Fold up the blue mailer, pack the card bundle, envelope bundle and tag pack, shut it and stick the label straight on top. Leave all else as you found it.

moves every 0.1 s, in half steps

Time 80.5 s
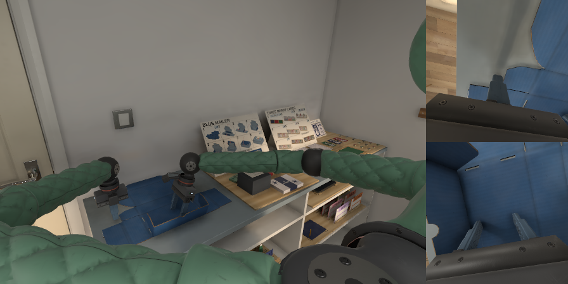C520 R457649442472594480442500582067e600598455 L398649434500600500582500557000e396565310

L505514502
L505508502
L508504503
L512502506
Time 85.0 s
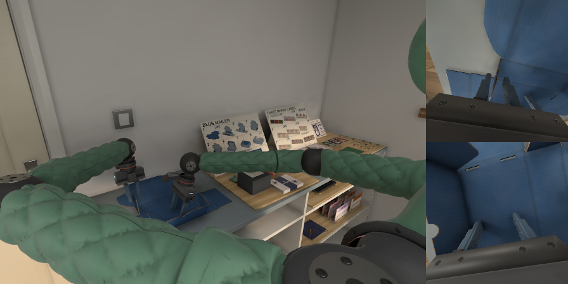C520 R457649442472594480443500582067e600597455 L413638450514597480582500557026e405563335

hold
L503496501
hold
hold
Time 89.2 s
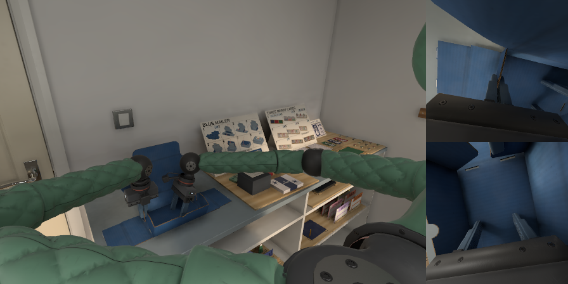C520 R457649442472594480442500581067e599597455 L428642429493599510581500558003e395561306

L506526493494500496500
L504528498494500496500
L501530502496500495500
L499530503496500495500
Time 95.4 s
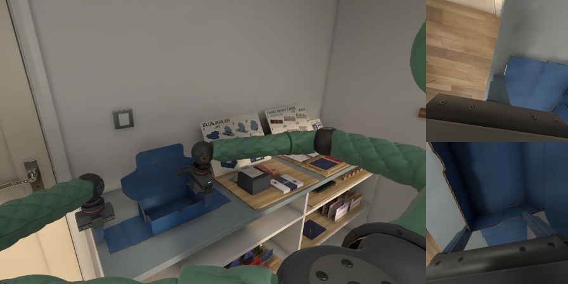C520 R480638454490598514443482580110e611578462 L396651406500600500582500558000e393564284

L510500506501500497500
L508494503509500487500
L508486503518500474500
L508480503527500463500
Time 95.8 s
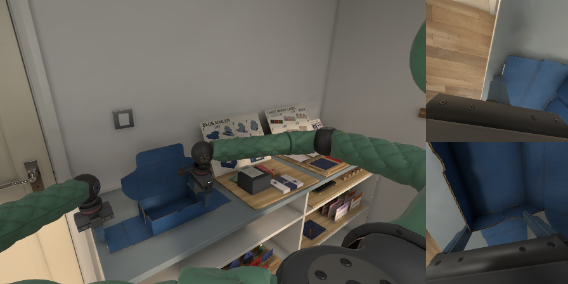C520 R480638454490598515443482580110e611578462 L397650407509599506581489557000e393565280

L509474505531500459500e501510460
L512470507531500459500
L519468511528500465500
L525474515522500476500
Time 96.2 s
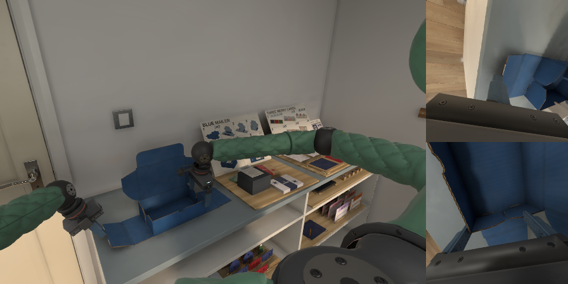C520 R480638455490598515443482580110e611578462 L399644409537589527573454551000e393567271

L529478519515500490500
L539484526513502505500
L546490531513502514500
L550488536514500515500
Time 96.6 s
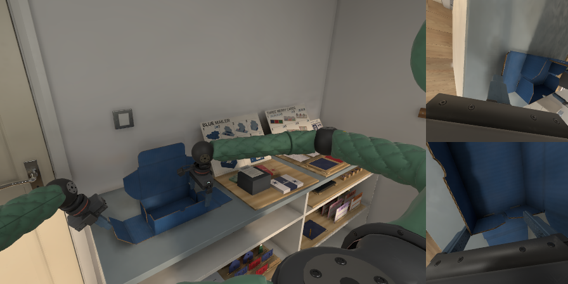C520 R480638455490598515444482581110e612578462 L404639413537586536573449546000e393567269

L550482536516500515515
L538460529520500515500
L529448524519500513538
L530450526517500512500e499490512
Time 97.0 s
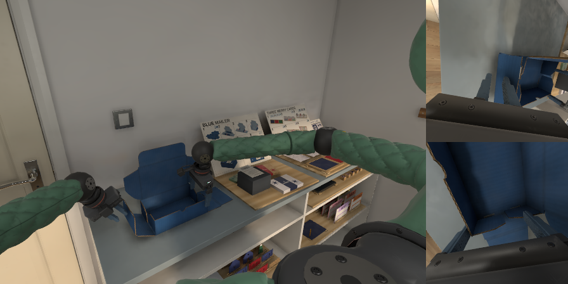C520 R480638455490598515444482581110e611578462 L413633420528584547578452540035e393566269

L532456529516502510520e499492521
L537470536513502509500e498496528
L540488537510500506500e498502543
L541504536506500504500
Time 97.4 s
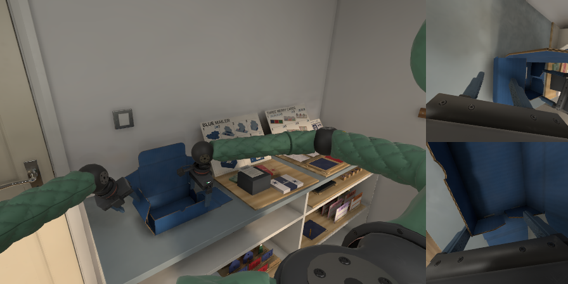C520 R480638455490598515444482581110e611578462 L420627427523581555581453535055e393564272

L543514535504500503500
L539522526504500503500
L532526520504498505500
L523530511499496512500
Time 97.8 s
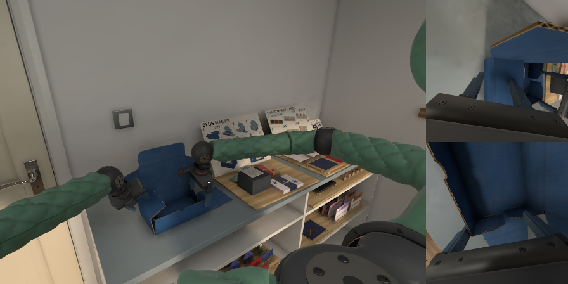C520 R480638455490598515444482581110e611578462 L427631433521579558582454534055e393566279

L516532506493492519497
L511534504490488525500
R505514496 L506536499488486530500e502498550
R505508496 L501536497488484535492
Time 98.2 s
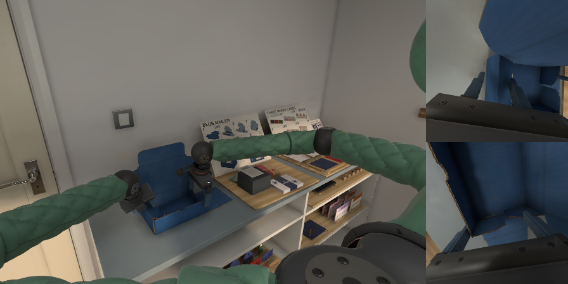C520 R479638455489598515443482580110e611578462 L429639434503584554586470542053e393566286

R505502496 L497532495491484533484
R504496494 L495526494492484530500
R504494494e488498497 L494516492493484528484
R505494496 L490506489495488522500
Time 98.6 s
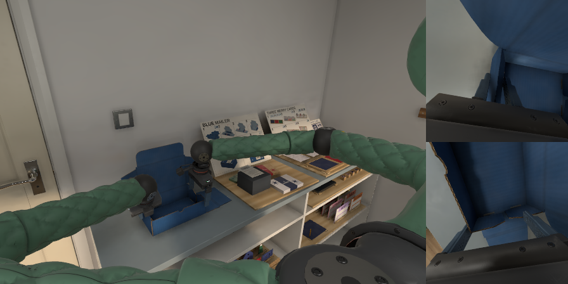C520 R479637454491599513443484580110e610577462 L428644434478585548584491553025e393567293

L490498489497492517490
R503496496 L489494490496494511490
L491490491496496506490
L497490493499498503491
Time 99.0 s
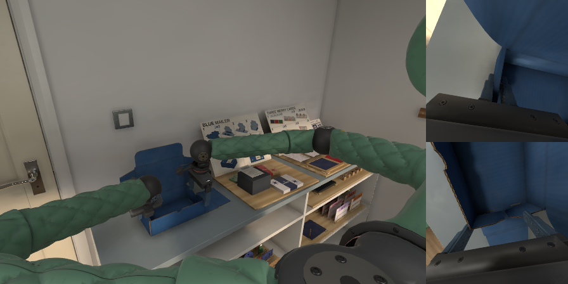C520 R479637454492599512443486581110e610577462 L426644432469584545582500557014e393566295

L501492497501498502493
L502494499500500500493
L504494498500500500494
L504496498500500500495
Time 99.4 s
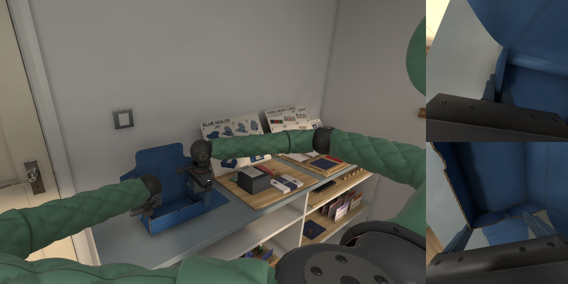C520 R480637454492599512443486581110e610577462 L426643432468583545582500558010e393566294

L504496500500500500495
hold
L502496499
hold
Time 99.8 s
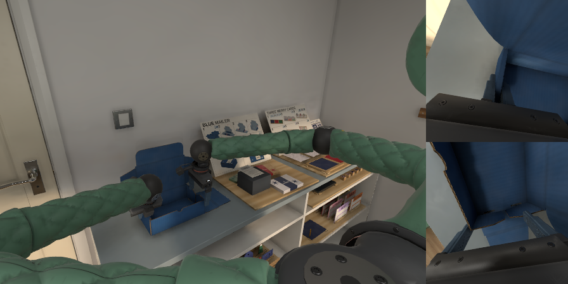C520 R480637454492599512443486581110e610577462 L426643432468584544582501558009e394566295

hold
hold
hold
hold
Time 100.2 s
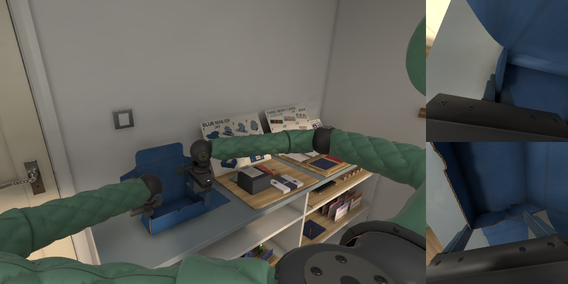C520 R480637454492599512443486581110e610577462 L426643432468584544582501558009e393566295

R504498498
hold
hold
L504500498502500499506
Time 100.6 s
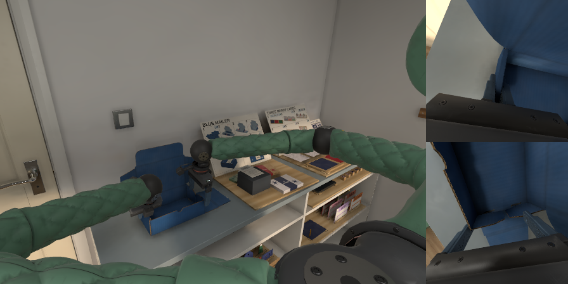C520 R480637454492599512443486581110e610577462 L426643432468584544582501558008e393566295

L504506498
L504510498
L502512499
L502514499
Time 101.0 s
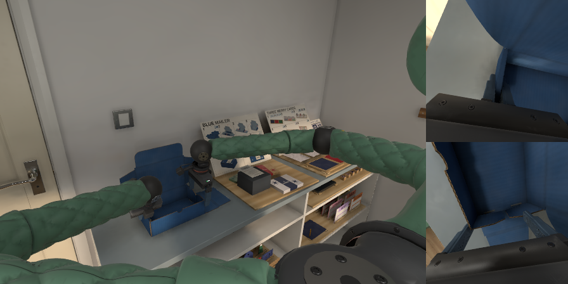C520 R480637454492599512443486581110e610577462 L426645432468583545582500558009e394567295

L502520499500500500500
L502526499499500498506e502510514
L502526499e502504519
R502498499 L502526499e503512516
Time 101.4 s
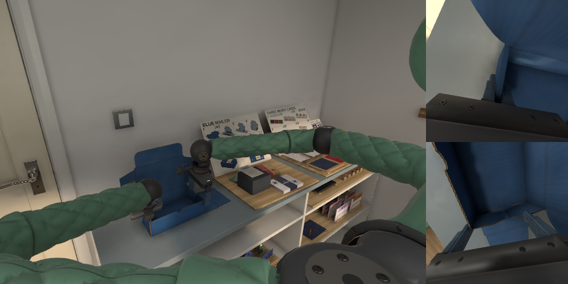C520 R480637454492599512443486581110e610577462 L426647432468583545582500558009e394567295

L502526499e503516516
L502530499
L503534501
L501536502
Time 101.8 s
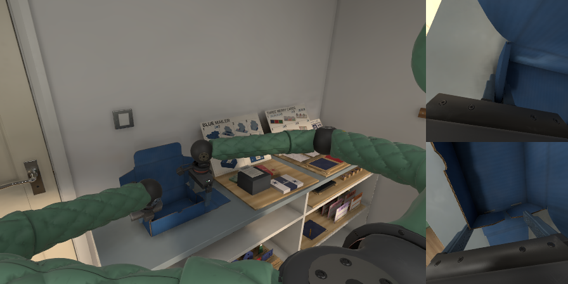C520 R480637454491599512443485581110e610577462 L426648431469585544582500558009e394567296

L501540502
hold
L499536503507500506506
L499526503
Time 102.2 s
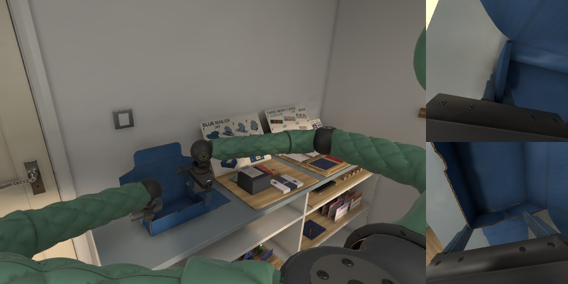C520 R480637454491599512443485581110e610577462 L426649431470586542582500558009e394567297

L499518503
L499516503
hold
hold
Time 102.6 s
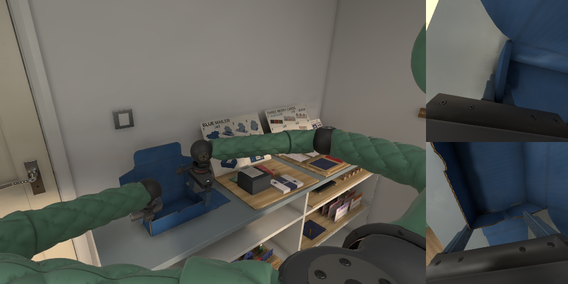C520 R480637454491599512443485581110e610577462 L426649431470586542582500558009e394568296

hold
hold
hold
hold
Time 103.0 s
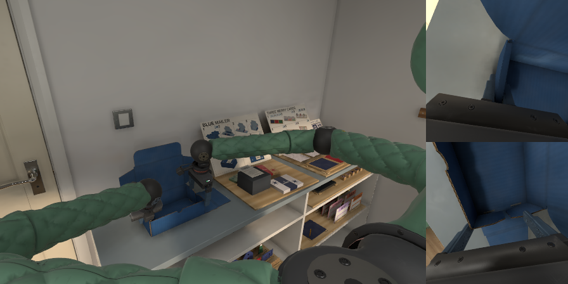C520 R480637454491599512443485581110e610577462 L426649431470586542582500558009e394567296

hold
R505488496
R508478494497502499479
R526478508491512495500
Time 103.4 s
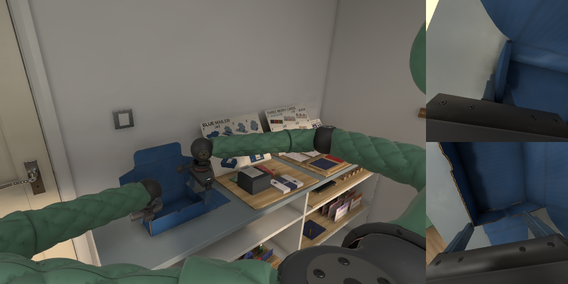C520 R481634453492599511444487582096e610576462 L426649431470585542582500558009e394567296

R546488527485524492460
R558494548485542492472 L500516504507502506500
R561496553486558493473e533510504
R554500552489568496500e530510503
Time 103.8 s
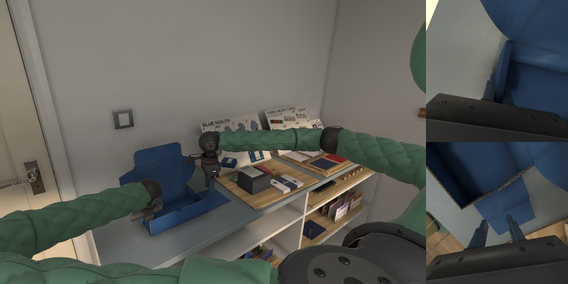C520 R493633463499600501476499597041e618577463 L426649431470585542582500558009e394567296

R543502548495574498482e528508502
R538504546499574498500
R537506549500576500486
R536512547500576500500
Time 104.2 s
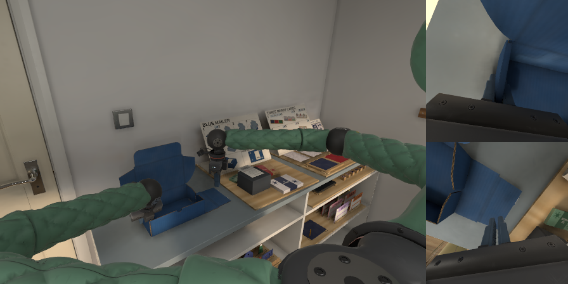C520 R501635474500600500532500595007e626579464 L426649431470585543582500558009e394567296

R532518544500574500494e517518499
R528532540500570500500e514520498
R523544535500564500500
R516546524500550500500
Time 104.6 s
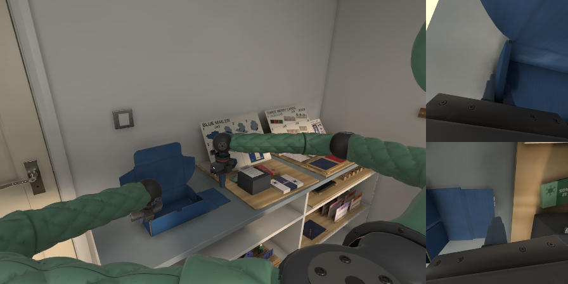C520 R506643482500600499574500567000e631583464 L426649431470585543582500558009e394567296

R510538515500532500500
R506524508500518500500
R504510505500508500500
hold
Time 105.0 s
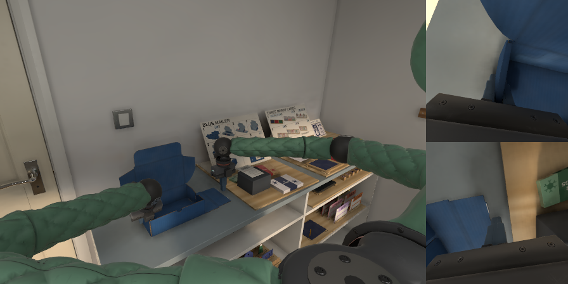C520 R507648484500600499581500558000e631587463 L426649431470585543582500558009e394567296

hold
hold
R500506504
R499514507
R497514504
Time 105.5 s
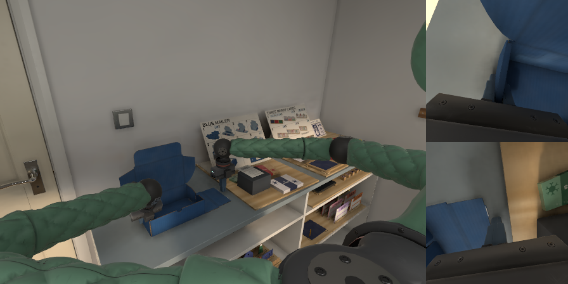C520 R506650485500600499581500558000e631588463 L426649431470585543582500558009e394567296

R497510499
R495504494
R491500491
R491500491
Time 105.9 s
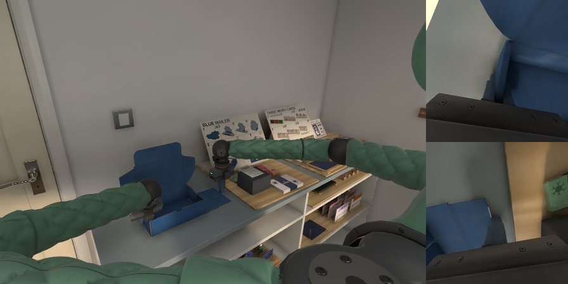C520 R505651484501600499581500558000e629589463 L426648431470585543582500558009e394567296

R493500494499500503500
R496494495491500513500
R496486495482500526500e531524496
R495478494473498537500
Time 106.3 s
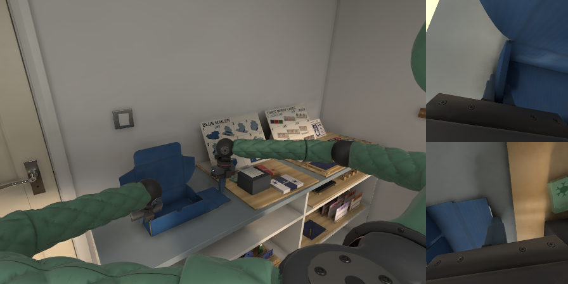C520 R504649484488599491581515557000e633591462 L426648431470585543582500558009e394567296

R495476494470500543500
R491474491470500545500
R487472486474500539500
R480472481483500530500
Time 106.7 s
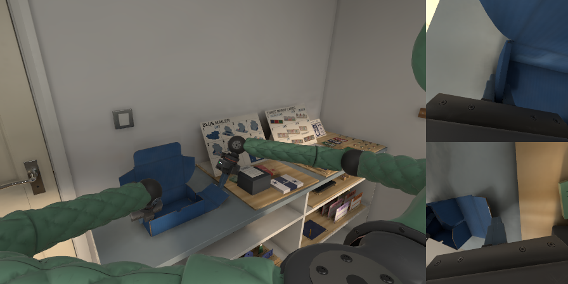C520 R502644483461588472571548551000e644601460 L426648431470585543582500558009e394567296

R474478477496500520500
R462486471508498512500
R453494467516498506500e472496502
R450492464519500507500
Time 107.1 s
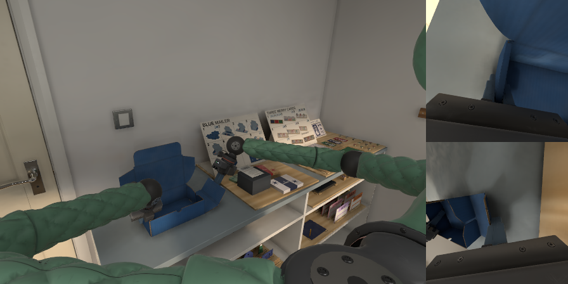C520 R495641477454586478567550555000e643602459 L426648431470585543582500558009e394567296

R458468471519500513515
R461456474518498516500
R465450477518500516538
R465450481518500514500
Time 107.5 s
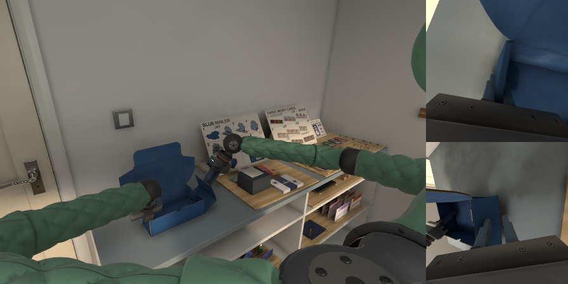C520 R487632473446584490563548561036e641600460 L426648431470585543582500557009e394567296

R463456482515500513530
R457472479511500510500
R453488476510500506500
R454504473507500506500e456506496
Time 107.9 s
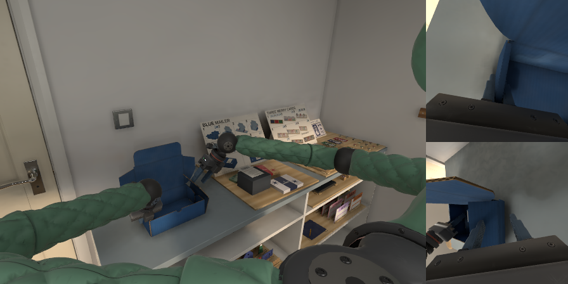C520 R476628468441581497560546566055e635599460 L426648431470585543582500557009e394567296

R458514473504500505500e460510495
R466520476504500503500e463516493
R474526477505500502500e468518493
R484530485509504496500
